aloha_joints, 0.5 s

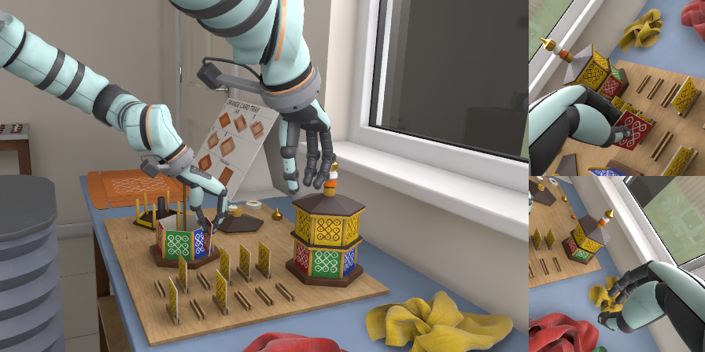R joints 66 95 -67 124 89 -49 42, 452 -291 270, 0 0 -100, 90 43 0, 23, tips 13 21 105, 18 57 105, 3 57 105. L joints 59 27 -73 110 53 -100 109, 421 -18 118, 0 0 -100, -97 24 0, 0, tips 13 -34 104, 18 -45 105, 4 -43 106. Torso joints 275. Base. Camera 172 -770 415, 41 88 -25, 91 -42 3
[1.034, 0.476, -1.280, 1.912, 0.920, -1.746, 1.903, 0.00, 0.013, -0.034, 0.104, 0.018, -0.045, 0.105, 0.004, -0.043, 0.106, 1.161, 1.651, -1.178, 2.159, 1.558, -0.859, 0.733, 0.29, 0.013, 0.021, 0.105, 0.018, 0.057, 0.105, 0.003, 0.057, 0.105, 0.275, 0.000, 0.000, 0.000]

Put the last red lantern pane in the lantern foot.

[1.247, 0.735, -1.187, 1.728, 1.490, -1.055, 0.486, 0.00, 0.014, -0.045, 0.100, 0.018, -0.039, 0.102, 0.004, -0.038, 0.104, 1.159, 1.651, -1.178, 2.158, 1.558, -0.857, 0.731, 0.29, 0.013, 0.021, 0.104, 0.018, 0.058, 0.105, 0.003, 0.058, 0.105, 0.275, 0.000, 0.000, 0.000]
